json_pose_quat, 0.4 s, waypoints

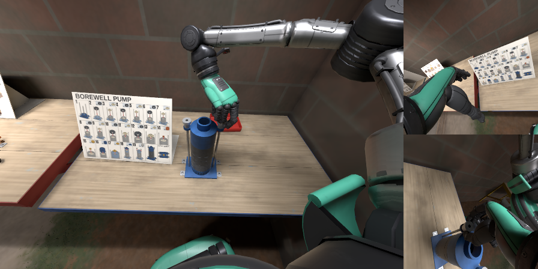R 411 -209 1035, 0 0 -100, -91 -42 0, 24, tips 15 27 124, 24 66 125, 6 66 126, -10 40 66, -22 39 59. L 426 247 1210, 0 0 -100, -100 0 0, 96, tips 15 12 123, 21 -106 124, 4 -106 125, -13 -107 122, -28 -104 102. Base. Head -20 40. Camera 129 -29 1307, 64 -26 -72, -34 -94 4
{"right": {"position": [0.411, -0.209, 1.035], "rotation": [0.002, 0.842, -0.539, 0.001], "gripper": 0.024, "thumb": [0.015, 0.027, 0.124], "index": [0.024, 0.066, 0.125], "middle": [0.006, 0.066, 0.126], "ring": [-0.010, 0.040, 0.066], "little": [-0.022, 0.039, 0.059]}, "left": {"position": [0.426, 0.247, 1.210], "rotation": [0.002, -0.707, 0.707, 0.000], "gripper": 0.096, "thumb": [0.015, 0.012, 0.123], "index": [0.021, -0.106, 0.124], "middle": [0.004, -0.106, 0.125], "ring": [-0.013, -0.107, 0.122], "little": [-0.028, -0.104, 0.102]}, "base": [0.000, 0.000, 0.000], "head": [-0.349, 0.699]}

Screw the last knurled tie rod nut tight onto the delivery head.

{"right": {"position": [0.412, -0.209, 1.034], "rotation": [0.002, 0.769, -0.640, 0.000], "gripper": 0.005, "thumb": [0.018, 0.051, 0.116], "index": [0.022, 0.055, 0.122], "middle": [0.006, 0.054, 0.120], "ring": [-0.010, 0.040, 0.063], "little": [-0.021, 0.039, 0.056]}}
